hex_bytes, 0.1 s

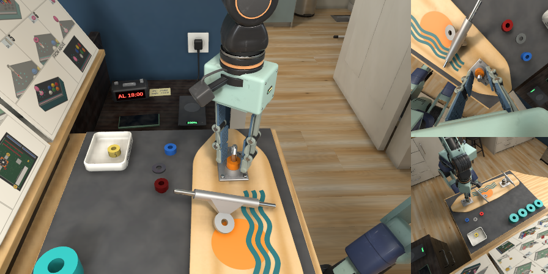R 53 398 427, 0 100 0, -86 0 51, 36. Base. Camera 466, 0 64 77, 100 0 0

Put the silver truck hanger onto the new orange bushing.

8047F378D800800800BDF800800800
